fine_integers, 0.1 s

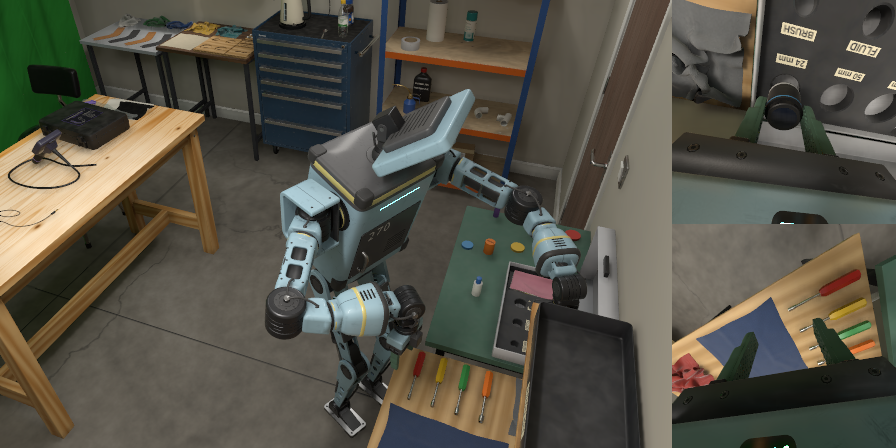R 392 -245 978, 1 0 -100, -21 98 0, 70. L 629 174 923, 8 4 -100, -46 89 0, 43. Base. Camera 959 -985 2192, -58 51 -63, 66 75 0
39233,-24534,97823,-3389,31163,43,6954,62902,17365,92323,-7173,29691,289,4297,0,0,0

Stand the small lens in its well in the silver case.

39243,-24528,97812,-3388,31166,44,6954,63152,17506,90825,-7244,29668,293,3741,12,-6,-1
